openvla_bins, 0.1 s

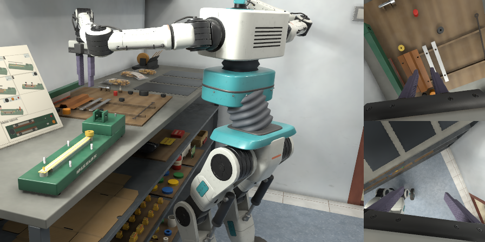R 289 -345 1896, -5 95 31, 80 -14 58, 128. L -386 -154 1499, -4 96 29, 90 16 -41, 37. Base. Camera 428, 5 -95 -30

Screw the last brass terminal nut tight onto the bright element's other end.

128 128 128 128 128 128 255 123 128 146 128 123 128 75 128 128 128
